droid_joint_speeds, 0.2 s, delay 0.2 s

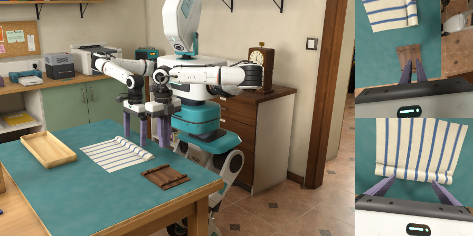R joints 103 19 -100 114 -85 80 -82, 362 -27 838, 7 0 -100, -6 -100 0, 128. L joints 121 55 -110 112 108 -89 -39, 410 251 916, 0 0 -100, -100 5 0, 14. Torso joints 257. Base. Camera 1140 1180 1414, -62 -72 -32, -76 65 -1

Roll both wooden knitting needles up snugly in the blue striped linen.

[-0.06, 0.01, -0.04, -0.18, -0.04, -0.02, -0.18, 0.00, -0.01, -0.01, 0.00, -0.01, 0.00, 0.00, -0.01, 0.89, 0.000, 0.000, 0.000, 0.00]
